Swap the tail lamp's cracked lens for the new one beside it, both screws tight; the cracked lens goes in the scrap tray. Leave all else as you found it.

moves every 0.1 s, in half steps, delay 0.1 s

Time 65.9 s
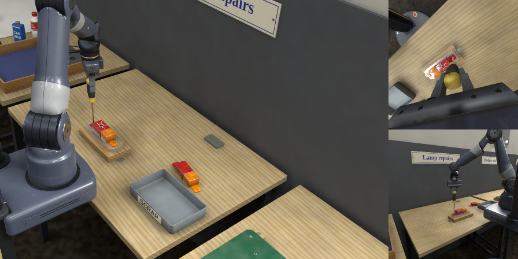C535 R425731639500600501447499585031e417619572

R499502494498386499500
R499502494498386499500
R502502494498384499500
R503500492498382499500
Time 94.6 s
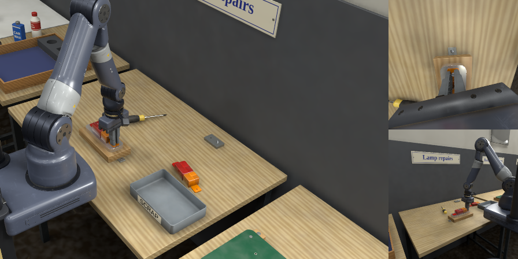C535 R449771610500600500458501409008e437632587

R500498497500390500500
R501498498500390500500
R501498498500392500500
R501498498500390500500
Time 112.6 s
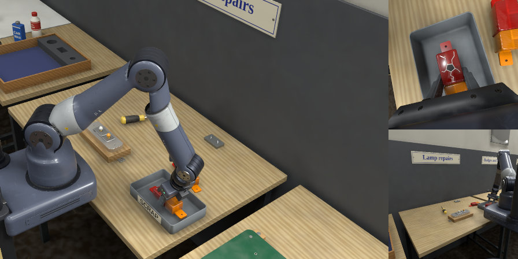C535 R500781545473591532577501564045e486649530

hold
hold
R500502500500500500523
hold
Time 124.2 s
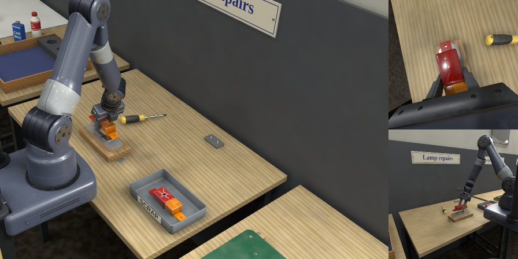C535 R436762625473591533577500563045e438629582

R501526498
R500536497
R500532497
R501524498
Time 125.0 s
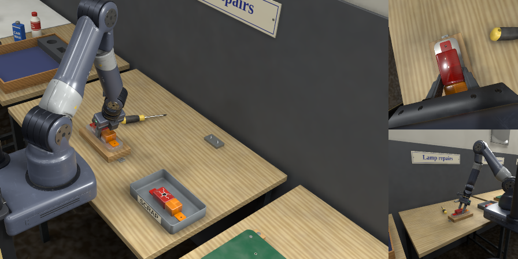C535 R436771625473591532577500564045e442635589

hold
R500500497500500500523
hold
hold
hold
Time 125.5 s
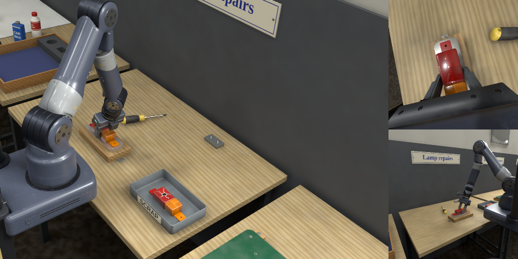C535 R436771625474591532577500564060e442635589

hold
hold
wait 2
R504486495
R510470490500500500497
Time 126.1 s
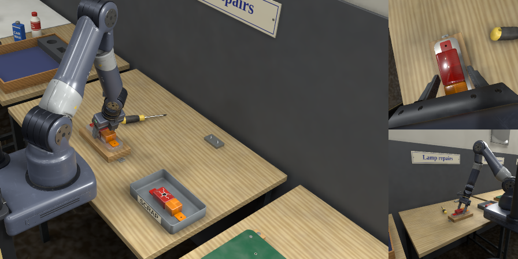C535 R436771625473591532577500564068e442635588

R524448486501496498500
R544434489502488494495
R577446499501472486500
R608470511500460480495
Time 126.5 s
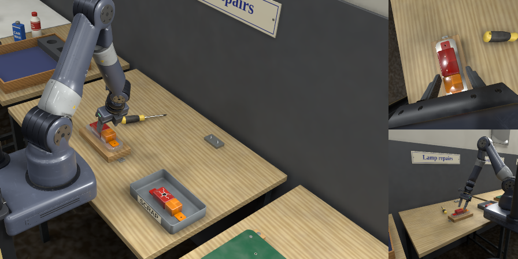C535 R444759623474591531572497569060e441627578

R626490520500452477500
R630506522500448474495
R626514524500446474500
R624518526498446476495
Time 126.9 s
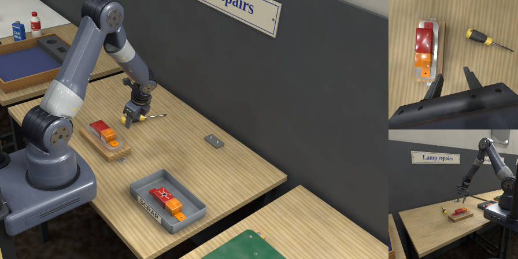C535 R474759628481596522536486592050e452633579

R624518526496446479500
R623518525498448480495
R623518525496448482500
R624518526496446482495
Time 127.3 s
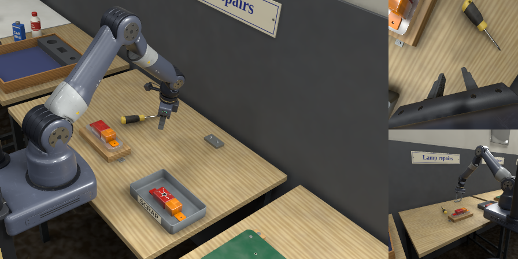C535 R499762633487598514500486599040e464646585

R621516523495446484500
R616514524494448485495
R604514523493454487500
R594514520494458488495
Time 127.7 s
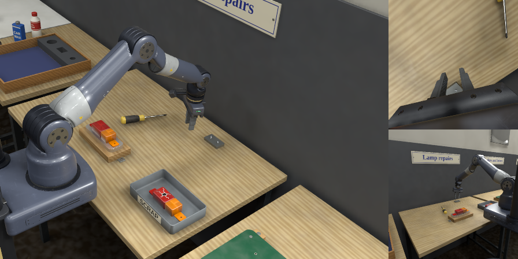C535 R525766638494600505460493591030e475665589

R581518517495464491500
R566524513495472494495
R541528509498482496500
R518524504500492497500
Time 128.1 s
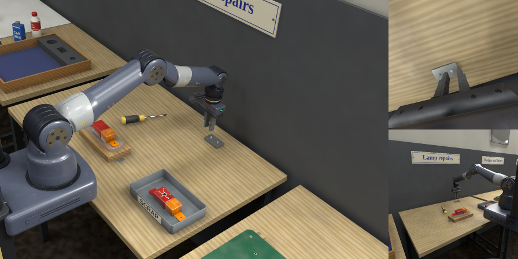C535 R541771642499600500438499579020e481684592

R504512501
hold
R497498500501500498500
R498498499501500498497
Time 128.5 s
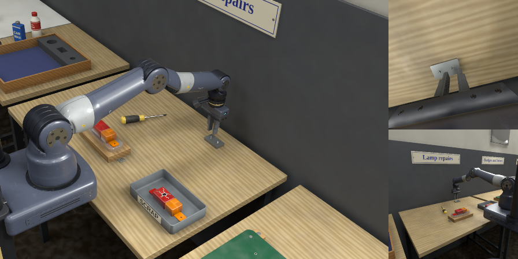C535 R543774642500600499437500577020e481686592

hold
hold
hold
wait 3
R497506498
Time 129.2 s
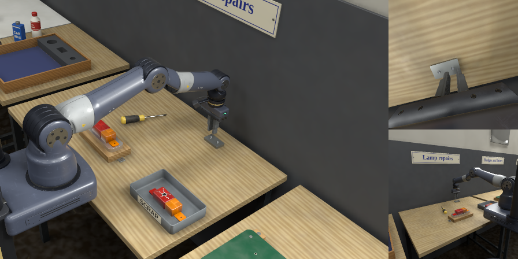C535 R543774642500600500437500577017e481685592

R498516496
R498524496
R498528496
R497520498
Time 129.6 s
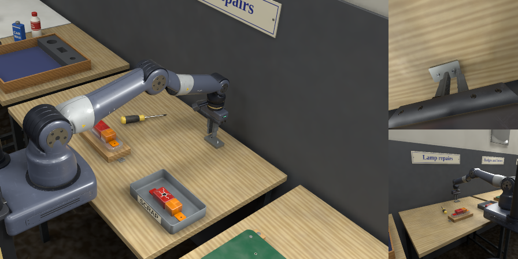C535 R542779642500600500437500577017e481688593

R497512498
R498504499
hold
hold
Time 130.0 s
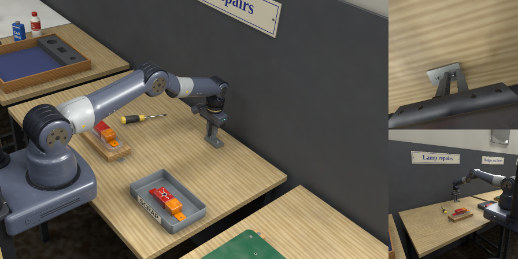C535 R542781642500600500437500577017e481689593

R500498497500500500483
hold
hold
hold
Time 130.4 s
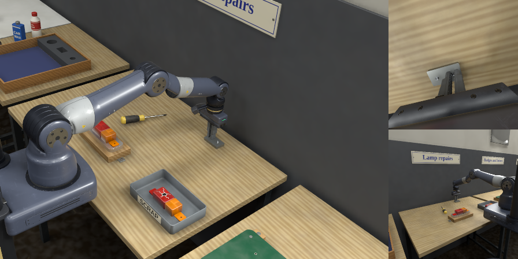C535 R542781641500600500437500577008e481689593

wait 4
R498496499
hold
hold
hold
R498486496
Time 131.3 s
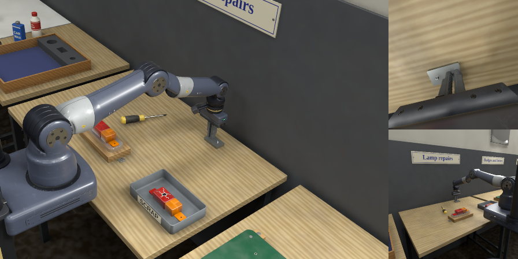C535 R542780642500600500437500577008e481689593

R495470496500498500500
R479454491500482500500
R461450485500460500500
R442456477500440500500
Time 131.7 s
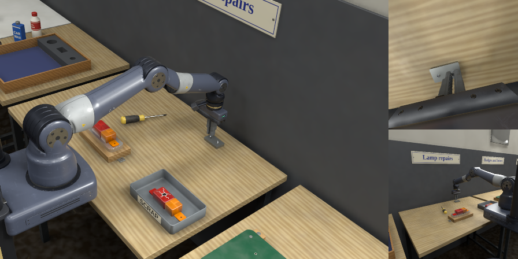C535 R539774640500600500429500571008e479677592

R425472472500424500500
R412482467500410500500
R403484465500400500500
R397484463499396502500
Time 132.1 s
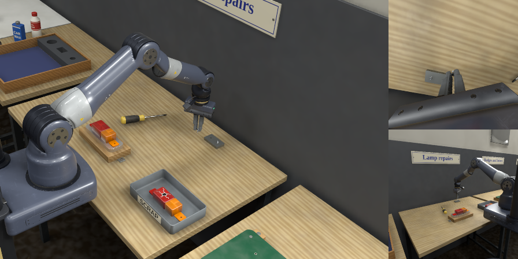C535 R522768635501600500401500517008e470656589

R392484459499392502500
R394486461500390500500
R392486459500388500500
R392484459498388499500
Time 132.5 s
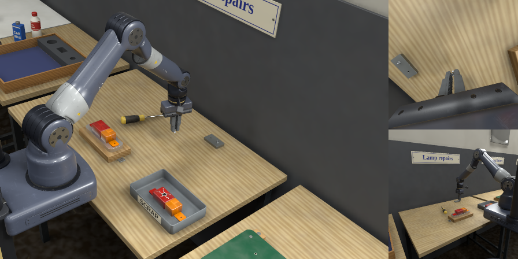C535 R499765627500600501421501439008e458641585

R394484461498390499500
R394484461499390502500
R394484461499390502500
R392484459500388500500
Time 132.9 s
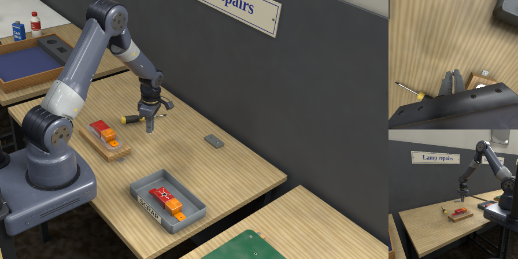C535 R475761618500600500493500400008e445631581

R394488461500390500500
R401500464499398502500
R415512469499412502500
R449520481502446501500
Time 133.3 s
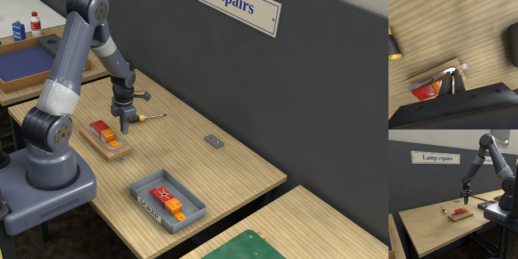C535 R453760611500600500567499426008e434625579

R482522491502478501500
R495514496
hold
R501500498
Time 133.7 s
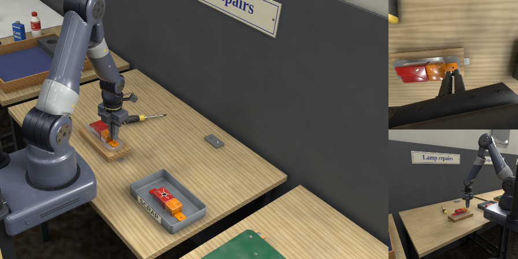C535 R448764609500600500579500438008e434627581

hold
hold
hold
hold
R501500498
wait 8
R501502498
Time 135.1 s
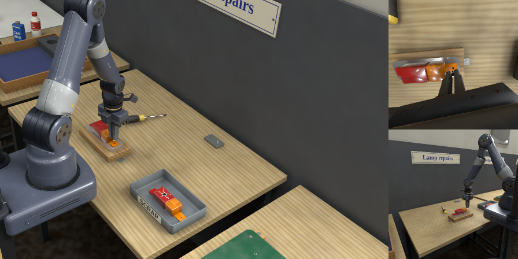C535 R449764609500600500578500438008e434627581

R503508500
R503512500
R503514500498500499500
R501514498
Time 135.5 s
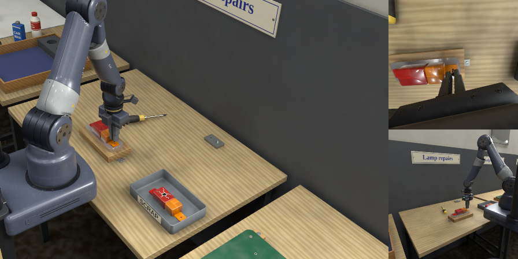C535 R449767609500600500578500438008e436629583

R501510498
R501504498
hold
hold
R498500499
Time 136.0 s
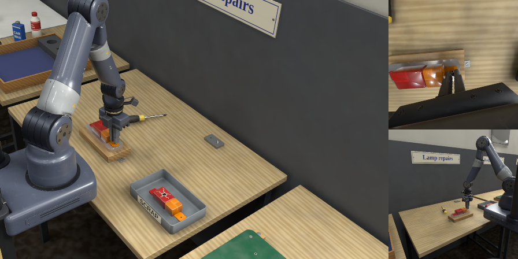C535 R449768609500600499578499438008e436630584

R500502500
R501504498
R501504498
R500502497
hold
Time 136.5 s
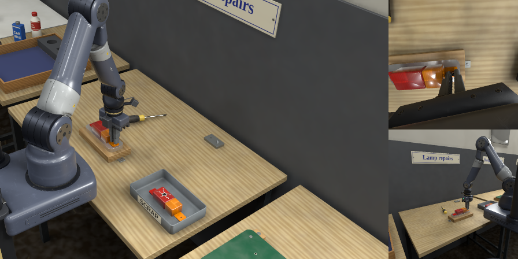C535 R449769610500600499578499438008e436630585

hold
hold
R501502498502542501500
R501506498502572501500
R498506499500516500500
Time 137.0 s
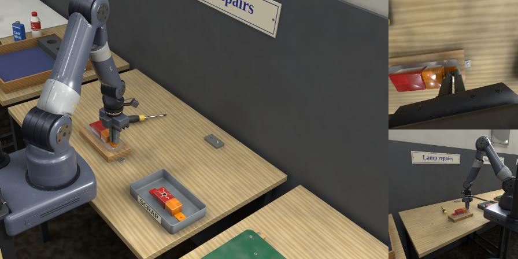C535 R449770609500600500564500423008e437631586

R500506500498454499500
R501502498500494500500
R501500498500568500500
R501500498500604500500
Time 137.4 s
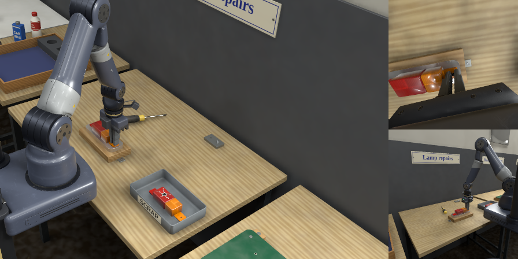C535 R449771610500600499553500415008e437632587

R501500498501610498500
R501500498501610498500
R501498498500610500500
R501498498500610500500
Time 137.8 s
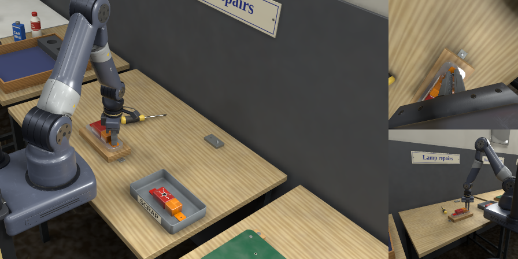C535 R449771610500600500483500401008e437632587

R501498498500612500500
R502498497500610500500
R502498497500610500500
R501498496500610500500
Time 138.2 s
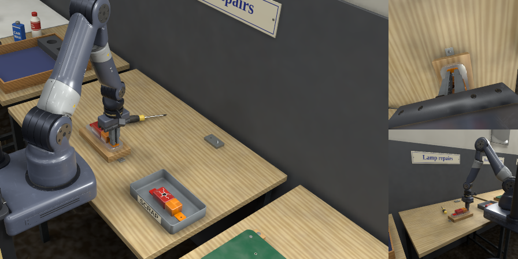C535 R449771610500600499410500456008e437632587

R501498496500612500500
R501498496500608500500
R500498497500610500500
R500498497500612500500
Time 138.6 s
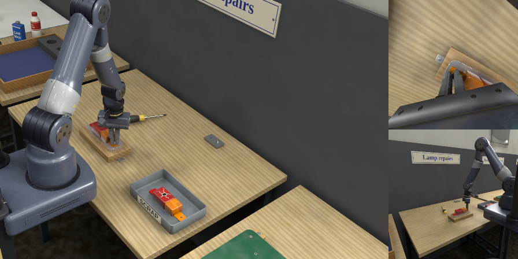C535 R449771610500600500404500528008e437632587

R500498497500608500500
R500498497500612500500
R500498497500612500500
R500498497500612500500
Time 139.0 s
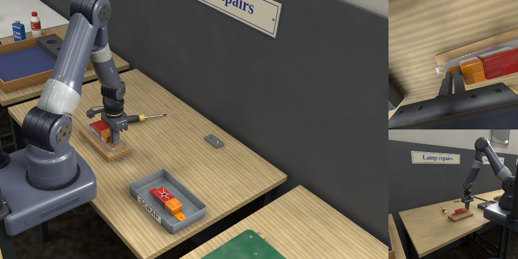C535 R449771610500600500467501594008e437632587

R500498497500608500500
R500498497500610500500
R500498497500612500500
R500498497500610500500
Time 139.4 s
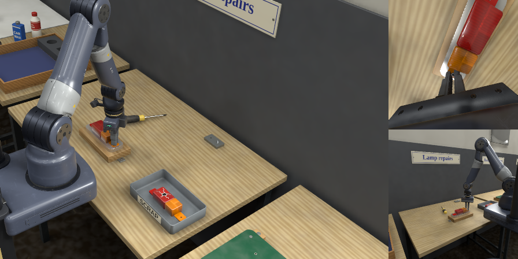C535 R449771610500600499538501592008e437632587

R500498497500610500500
R500498497500612500500
R500498497500612500500
R501498498501610498500
